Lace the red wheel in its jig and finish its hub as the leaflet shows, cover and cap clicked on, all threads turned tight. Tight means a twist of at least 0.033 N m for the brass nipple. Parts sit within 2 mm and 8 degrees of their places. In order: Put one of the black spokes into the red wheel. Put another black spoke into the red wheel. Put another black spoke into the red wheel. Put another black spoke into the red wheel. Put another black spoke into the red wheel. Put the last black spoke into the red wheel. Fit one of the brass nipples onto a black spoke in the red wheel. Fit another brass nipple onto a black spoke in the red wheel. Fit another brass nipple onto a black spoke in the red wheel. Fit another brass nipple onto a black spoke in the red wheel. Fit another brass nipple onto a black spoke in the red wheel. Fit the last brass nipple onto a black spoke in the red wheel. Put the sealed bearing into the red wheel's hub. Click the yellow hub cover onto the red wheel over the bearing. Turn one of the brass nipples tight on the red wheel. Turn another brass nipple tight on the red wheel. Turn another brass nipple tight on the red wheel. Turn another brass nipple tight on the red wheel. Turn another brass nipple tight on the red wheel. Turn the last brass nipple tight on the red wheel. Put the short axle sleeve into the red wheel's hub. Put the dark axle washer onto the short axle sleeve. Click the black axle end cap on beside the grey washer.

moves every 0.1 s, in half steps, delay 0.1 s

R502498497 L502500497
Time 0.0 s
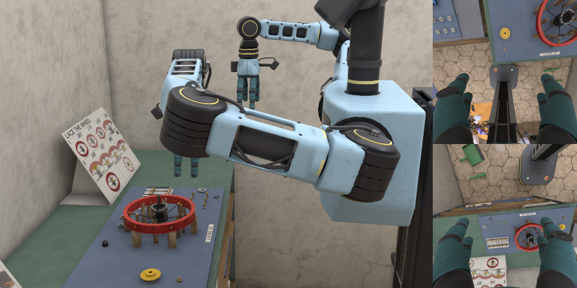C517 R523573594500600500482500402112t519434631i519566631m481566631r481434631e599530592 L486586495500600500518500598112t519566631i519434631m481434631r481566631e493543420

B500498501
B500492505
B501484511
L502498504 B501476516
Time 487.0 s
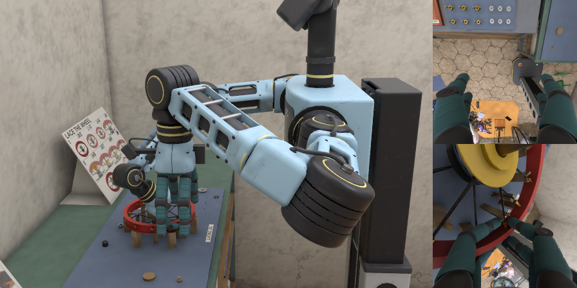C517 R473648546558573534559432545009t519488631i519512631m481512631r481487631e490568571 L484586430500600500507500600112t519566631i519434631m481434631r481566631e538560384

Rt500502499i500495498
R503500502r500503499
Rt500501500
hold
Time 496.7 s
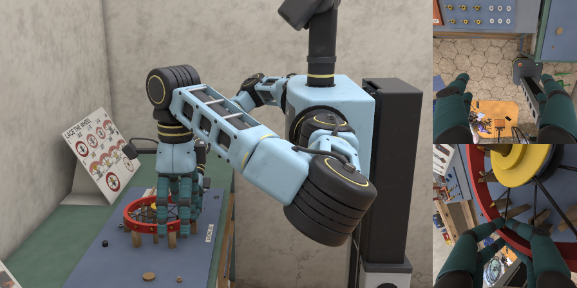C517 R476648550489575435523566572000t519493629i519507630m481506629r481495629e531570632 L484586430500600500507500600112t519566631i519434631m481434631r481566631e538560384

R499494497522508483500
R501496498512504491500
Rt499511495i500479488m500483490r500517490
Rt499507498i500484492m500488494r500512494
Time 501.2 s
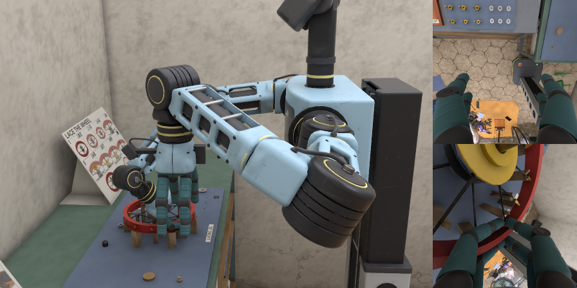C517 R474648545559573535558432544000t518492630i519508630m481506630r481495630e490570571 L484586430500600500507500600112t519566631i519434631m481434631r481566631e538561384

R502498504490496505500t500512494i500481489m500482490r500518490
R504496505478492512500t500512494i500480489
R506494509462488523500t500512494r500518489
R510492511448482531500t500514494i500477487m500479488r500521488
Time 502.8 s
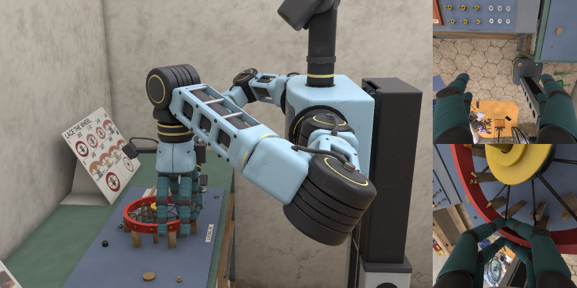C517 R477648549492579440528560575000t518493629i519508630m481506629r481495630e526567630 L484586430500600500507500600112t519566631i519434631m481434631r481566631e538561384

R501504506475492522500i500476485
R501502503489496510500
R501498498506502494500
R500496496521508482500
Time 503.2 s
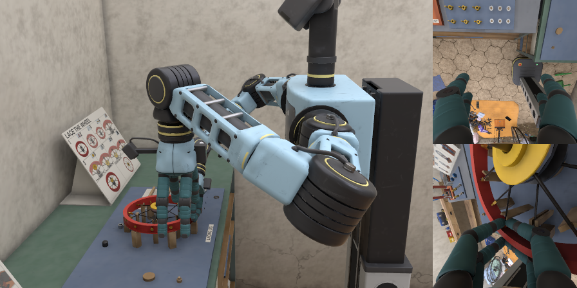C517 R477648550487570430518572568000t518493629i519508630m481506629r481495630e534572633 L485586430500600500507500600112t519566631i519434631m481434631r481566631e538560384

R499494494531510477500
R499494494535512474500
R499494497526510481500
hold
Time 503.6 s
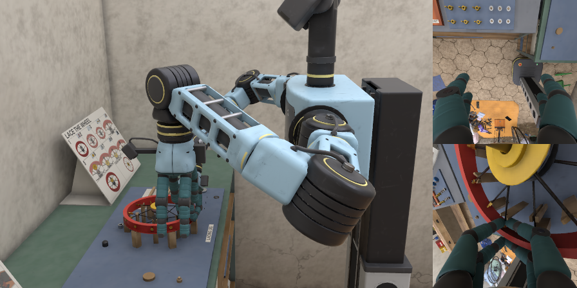C517 R476648549493581442530558576000t518493629i519508630m481506629r481495630e529568631 L484586430500600500507500600112t519566631i519434631m481434631r481566631e538560384

hold
hold
hold
hold
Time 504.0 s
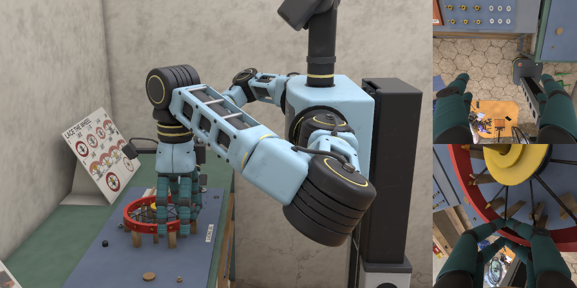C517 R476648549494583445533554578000t518493629i519508630m481506629r481495630e526567630 L484586430500600500507500600112t519566631i519434631m481434631r481566631e538560384

Rt500508497i500485492m500487493r500513493
Rt500501500i500497499m500498499r500502499
Rt500498500i500502500m500502500r500498500
Rt500498500i500502500m500502500r500498500
hold
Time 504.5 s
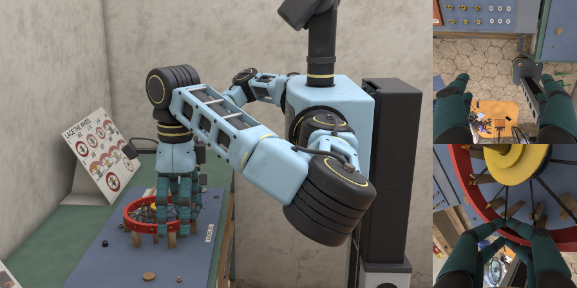C517 R476648549494583445533554578002t518492630i519509631m481507630r481494630e526567630 L484586430500600500507500600112t519566631i519434631m481434631r481566631e538560384

hold
R501498498504500498500
R500492500512504491500
R497488498528510477500t500498500i500502500m500502500r500498500e452468470 Le496500502
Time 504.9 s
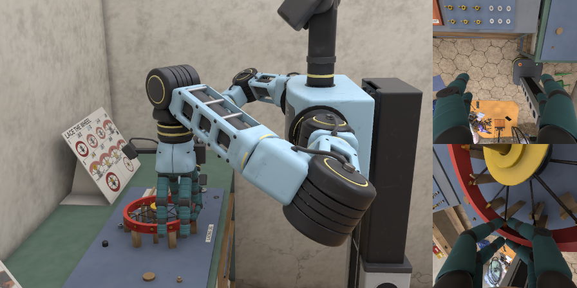C517 R476648549494584445533553578004t518490630i519511631m481508630r481493630e526567629 L484586430500600500507500600112t519566631i519434631m481434631r481566631e538560384

R493484493552520462500e412448436
R489486488573528447500t500499500m500502500r500496500e377440391
R484490481593536438500t500498500i500502500m500503500r500496500
R483498478601538436500t500499501i500500501m500502501r500497501
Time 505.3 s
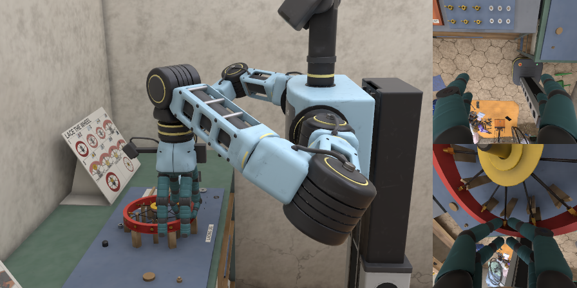C517 R475646549508594467549525584008t518489630i519512631m481510630r481491630e513560621 L484586430500600500507500600112t519566631i519434631m481434631r481566631e538560384

R484502476603538437500m500502501
R490508478594534443500r500499501
R497510482577526456500
R503512488557518469500
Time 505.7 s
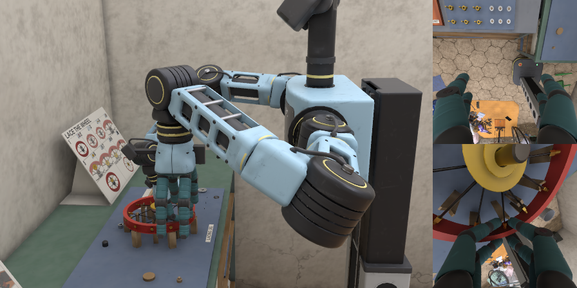C517 R473646547543588517562457565009t518488631i519513631m481512630r481490630e493560588 L484586429500600500507500600112t519566631i519434631m481434631r481566631e538561384

R506510494536510480500r500497501
R507508497521506489500t500501500i500497499m500499500r500501500
Rt500503499i500494498m500496499r500505499
Rt500501500i500498499m500499500r500501500
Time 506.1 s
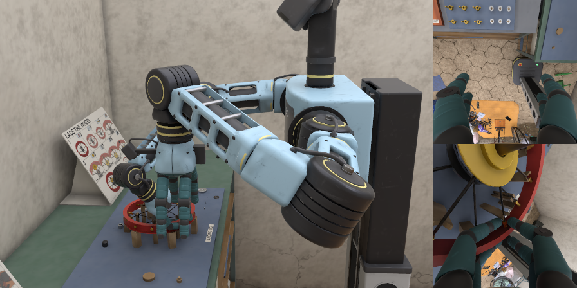C517 R473648546558574534559433545008t518488631i519512631m481512631r481488631e490569572 L484586430500600500507500600112t519566631i519434631m481434631r481566631e538561384

Rt500503499i500495498m500496499r500504499
hold
R503500502500500500500r500503499
Ri500496499
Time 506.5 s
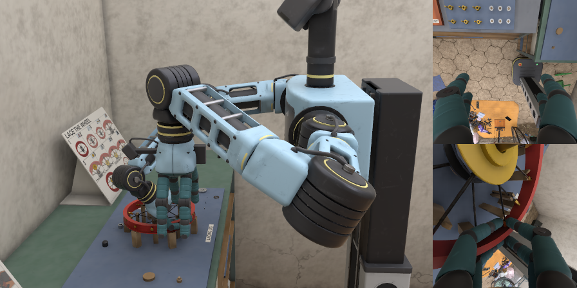C517 R474648545559573535558432544003t518490630i519509630m481508630r481492630e490569571 L484586430500600500507500600112t519566631i519434631m481434631r481566631e538561384

hold
Ri500496499
hold
hold
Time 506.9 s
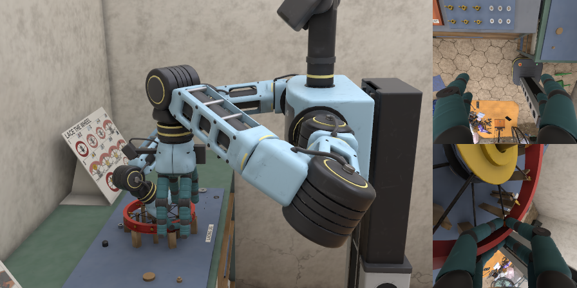C517 R474648545559573535558432544002t518490630i519509630m481508630r481493630e490569571 L484586430500600500507500600112t519566631i519434631m481434631r481566631e538561384

hold
R502500504
hold
R501500506
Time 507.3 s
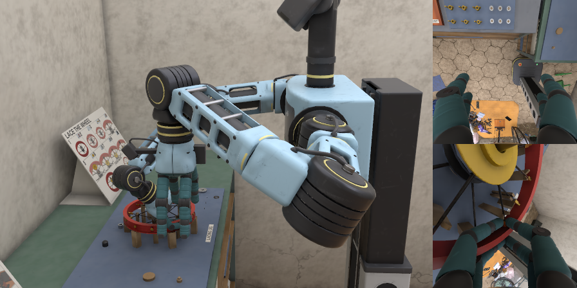C517 R474648545559573535558432544002t518490630i519509631m481508630r481493630e490569571 L484586430500600500507500600112t519566631i519434631m481434631r481566631e538561384

hold
R502500504
hold
hold
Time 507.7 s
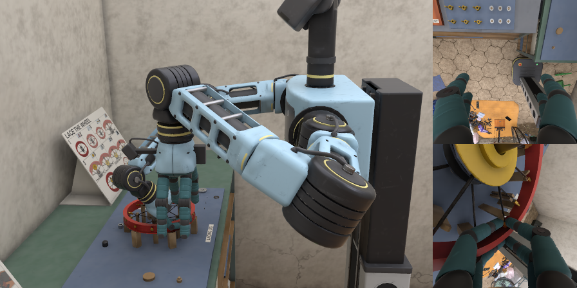C517 R474648546559573535558432544002t518490630i519509630m481508630r481493630e490569571 L484586430500600500507500600112t519566631i519434631m481434631r481566631e538561384

Rt500502499i500495498m500498499r500502499
Rt500505498i500490496m500493497r500507497
Rt500506498m500492497r500508497
R502500504492496505500i500489495r500507497
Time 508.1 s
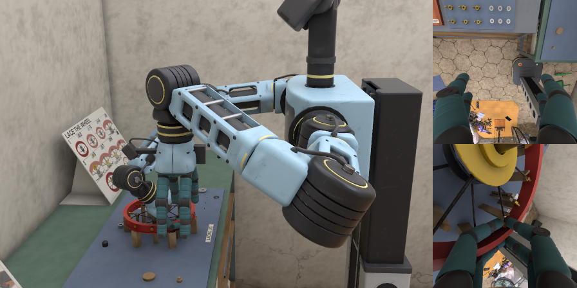C517 R474648546559573535558432544000t518491630i519508630m481507629r481494629e490569571 L484586430500600500507500600112t519566631i519434631m481434631r481566631e538561384

R503498507479492511500
R505494510463486522500t500506498i500488495m500493497r500507497
R509492512448482531500t500507497i500486493m500490495r500510495
R510492514437478536500t501509496i500483491m500487493r500513493
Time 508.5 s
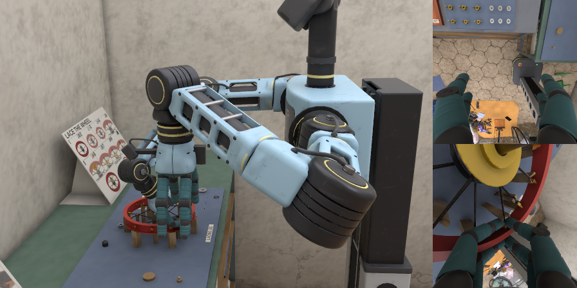C517 R474648546548584525561447559000t518492630i519508630m481506629r481494629e491563582 L484586429500600500507500600112t519566631i519434631m481434631r481566631e538561384

R510494514434476539500t501511495i500481490m500485492r500515492
R509494515432476540500t501512494i500479489m500483491r500517491e559474633
R509496515432476540500t500514493i500477487m500481489r500519489e571486629
R509498515434476542500e581504623
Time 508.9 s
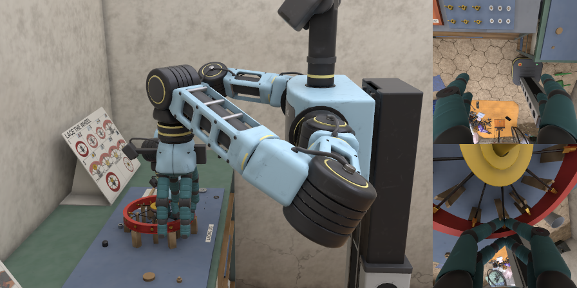C517 R475647548528596499560483578000t519492630i519507630m481506629r481495629e498558600 L485586430500600500507500600112t519566631i519434631m481434631r481566631e538561384

R509498515435476544500i500478487
R509500515435476544500
R509502515437476545500
R509506512437476545500
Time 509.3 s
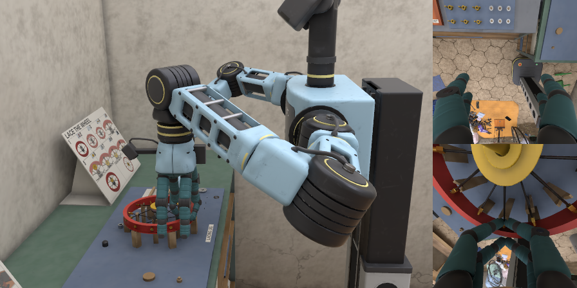C517 R476647549506593465546529584000t518492630i519507630m481506629r481495629e513560620 L484586430500600500507500600112t519566631i519434631m481434631r481566631e538561384

R509506512437476548500
R506506513447480544500
R504506512458486537500
R502504508474492524500
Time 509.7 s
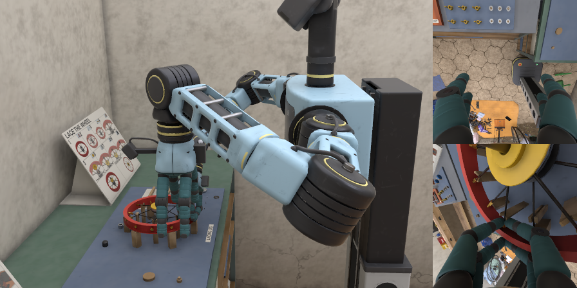C517 R477648550490575435523565572000t519492630i519507630m481506629r481495629e529569631 L484586430500600500507500600112t519566631i519434631m481434631r481566631e538561384

hold
R499498502504502498500
R498496499518508486500
R498494496529512476500
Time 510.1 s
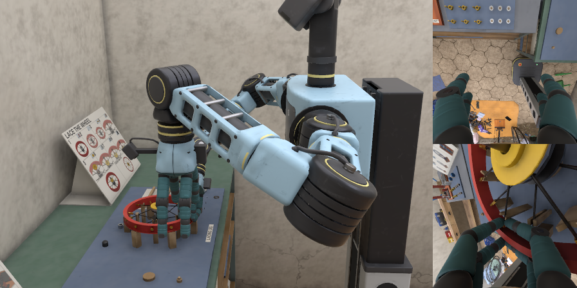C517 R477648550487571431518570569000t519492630i519507630m481506629r481495629e534572633 L484586430500600500507500600112t519566631i519434631m481434631r481566631e538560384

R498492496533512473500
R499494497526510481500
hold
R502498501507502497500
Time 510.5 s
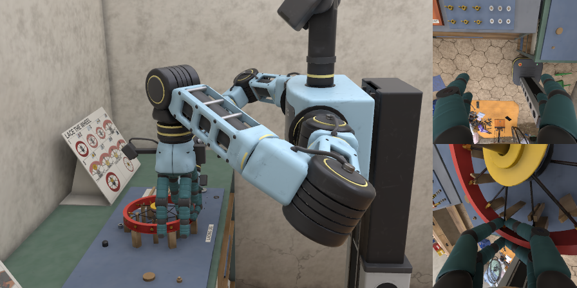C517 R476648550494583444532555577000t519492630i519507630m481506629r481495629e527567630 L484586430500600500507500600112t519566631i519434631m481434631r481566631e538560384

Rt500512494i501480488m500484491r500516491
Rt500513493i501477486m500482489r500519489
hold
Rt500508496i500486493m500488494r500512494
Rt500501500i500498499m500498499r500502499
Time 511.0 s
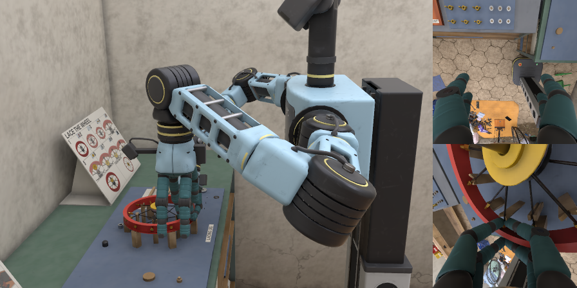C517 R476648550494584445532553578000t519492630i519507630m481505629r481495629e526567629 L484586430500600500507500600112t519566631i519434631m481434631r481566631e538561384

Rt500498500i500502500m500502500r500498500
Ri500502500m500502500r500498500
hold
hold
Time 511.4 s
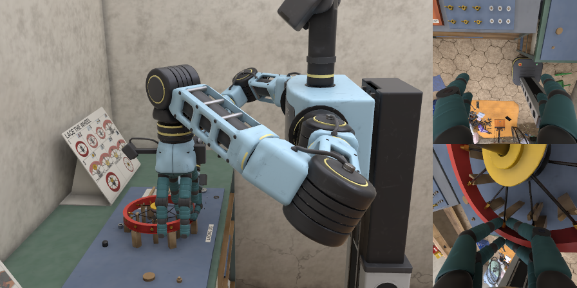C517 R476648550494584445532553578004t519489630i519509630m481508629r481493629e526566630 L484586430500600500507500600112t519566631i519434631m481434631r481566631e538560384

R502496501502502497500e490488496
R499492502511506490500e480480490
R497486498527510479500t500498500i500501500m500501500r500499500
R493484493552520462500
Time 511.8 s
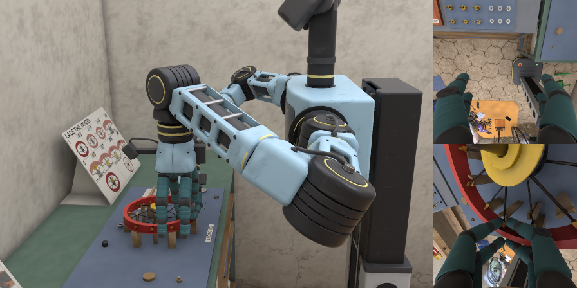C517 R476647550496586448536549579004t519489630i519509630m481508629r481492629e525565629 L484586430500600500507500600112t519566631i519434631m481434631r481566631e538561384

R490486486575528448500t500499500i500503500r500498500
R484492481593536438500t500499501i500503500m500503501r500496501
R483496478601538436500t500499501i500500499m500502501r500498501
R485504474603538437500t500501500i500496499m500499500r500502500
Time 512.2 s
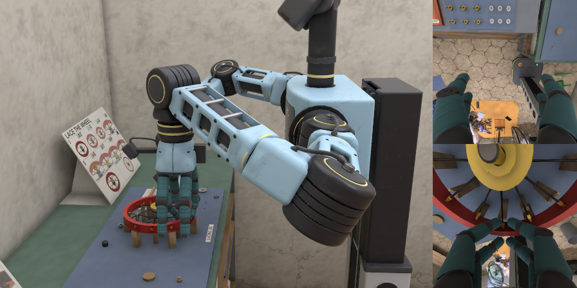C517 R474646549521597487557499582009t519487630i519512630m481510629r481490630e507558614 L484586430500600500507500600112t519566631i519434631m481434631r481566631e538561384

R490508478594534443500
R497512482577526456500t500501500i500502501m500502501r500497501
R502512489557518469500r500493503
R504512498535510482500r500490504
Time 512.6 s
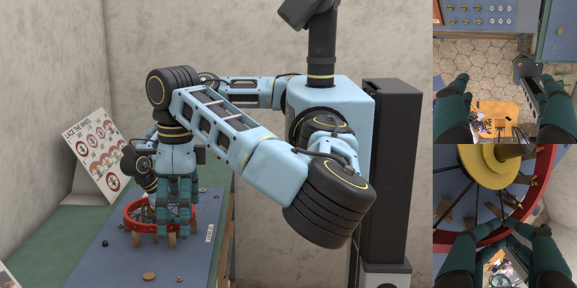C517 R473647546552581528561442554006t518488631i519510630m481510630r481493629e491563582 L484586429500600500507500600112t519566631i519434631m481434631r481566631e538561384

R504508500521506489500i500499500m500499500r500498501
Rt500502499i500495499m500496499r500505498
hold
Rt500502499r500506498
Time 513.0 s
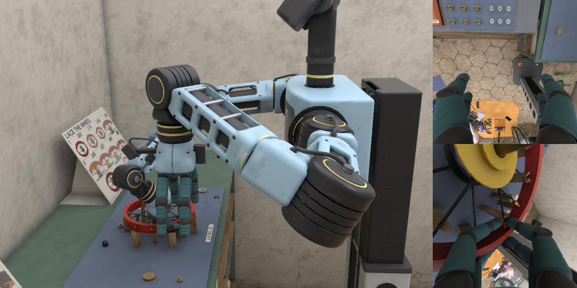C517 R473648546559573535558432544005t518489630i519509630m481510630r481490631e490569571 L484586430500600500507500600112t519566631i519434631m481434631r481566631e538561384

Rm500498499
hold
Ri500498499
Rt500501500
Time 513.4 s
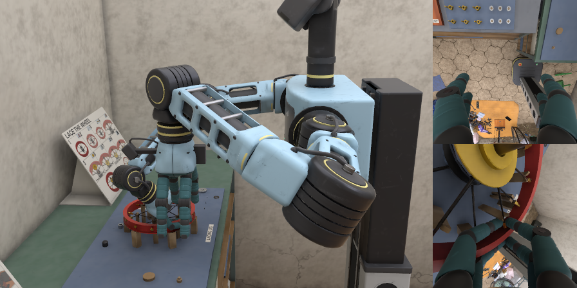C517 R474648546559573535558432544003t518490630i519509630m481508629r481493629e490569571 L484586430500600500507500600112t519566631i519434631m481434631r481566631e538561384

hold
hold
Rt500503499i500494497m500496498r500504498
Rt500507498i500489495m500490496r500510496
R503500502496498502500t500509496i500485493m500487494r500513494
